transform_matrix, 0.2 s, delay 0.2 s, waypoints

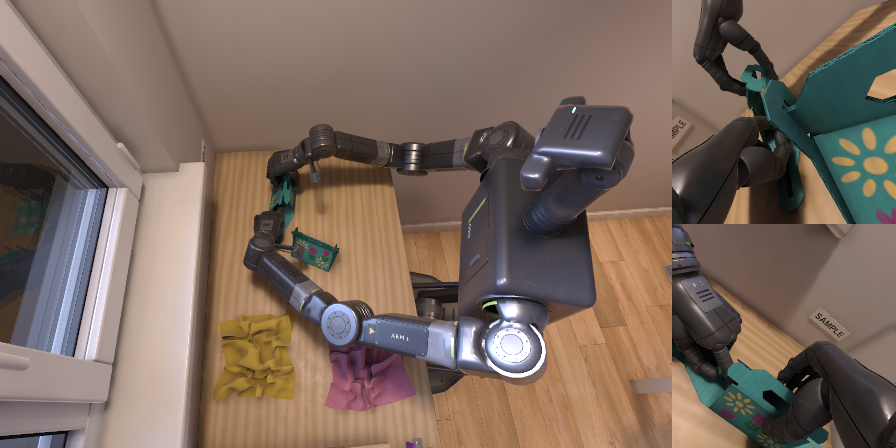R 579 -210 879, 12 3 -99, 96 23 12, 34, tips 15 5 125, 22 54 125, 5 53 124, -12 52 120, -27 83 109. L 572 -97 792, 4 -25 -97, -17 95 -25, 0, tips 33 -78 94, 29 -109 121, 5 -40 64, -10 -38 58, -22 -38 55. Base. Camera 329 373 1861, 5 -44 -90, -98 -19 3
right matrix: -0.235 0.965 0.118 0.579 0.972 0.234 0.027 -0.210 -0.002 0.121 -0.993 0.879; gripper: 0.034; thumb: 0.015 0.005 0.125; index: 0.022 0.054 0.125; middle: 0.005 0.053 0.124; ring: -0.012 0.052 0.120; little: -0.027 0.083 0.109
left matrix: -0.985 -0.167 0.040 0.572 -0.171 0.954 -0.247 -0.097 0.003 -0.250 -0.968 0.792; gripper: 0.000; thumb: 0.033 -0.078 0.094; index: 0.029 -0.109 0.121; middle: 0.005 -0.040 0.064; ring: -0.010 -0.038 0.058; little: -0.022 -0.038 0.055
base: 0.000 0.000 0.000

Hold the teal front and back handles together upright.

right matrix: -0.236 0.966 0.108 0.580 0.972 0.235 0.027 -0.210 0.001 0.111 -0.994 0.879; gripper: 0.000; thumb: 0.008 0.051 0.119; index: 0.021 0.053 0.124; middle: 0.004 0.051 0.123
left matrix: -0.985 -0.169 0.035 0.571 -0.172 0.963 -0.209 -0.093 0.002 -0.212 -0.977 0.780; index: 0.026 -0.093 0.125
